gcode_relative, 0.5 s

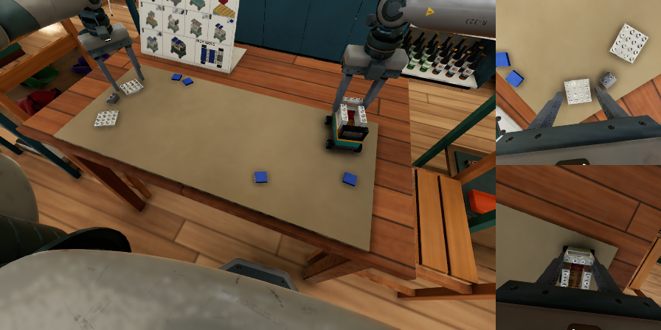R 662 -133 86, 0 0 -100, 11 -99 0, 63. L 647 611 41, 0 0 -100, -84 54 0, 82. Base. Camera 123 21 514, 52 15 -84, 27 -96 0

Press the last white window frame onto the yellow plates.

T1 G91 G1 X0.1 Y-0.7 Z0.3 A0.0 B0.0 C0.0 S78.2
T2 G91 G1 X-0.8 Y-0.8 Z-12.1
